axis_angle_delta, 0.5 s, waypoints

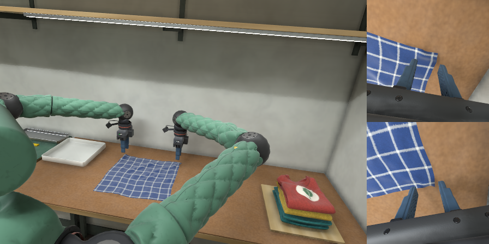R 909 -289 53, -1 0 -100, 100 -5 -1, 40. L 913 6 56, -1 0 -100, 100 -5 -1, 40. Base. Camera -256 -395 680, 93 7 -35, 11 -99 7

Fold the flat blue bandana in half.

right position: -0.1 0.1 -3.9; rotation: -0.34 0.94 0.02 0.2
left position: 0.3 -0.3 -4.2; rotation: -0.69 0.68 -0.24 0.1
base: 0.0 0.0 0.0
